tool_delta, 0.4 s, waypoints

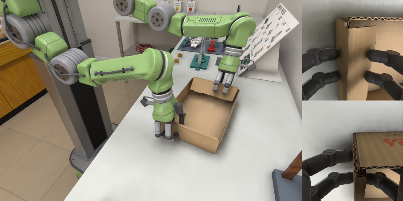R 56 458 390, 20 97 -10, 51 -2 86, 5, tips 19 -5 127, 18 16 128, -18 16 128, -18 -5 129. L 269 430 584, -16 95 -26, -48 -31 -82, 35, tips 18 26 130, 18 -25 131, -18 -25 130, -18 26 131. Base. Camera 1319, -2 62 78, 100 3 0

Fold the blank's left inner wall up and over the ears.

R500500500500500499495t500507495i500485491m500481488r500522483 L500493520520500500499t501500501i500500500m500500500r500500500 B500500500
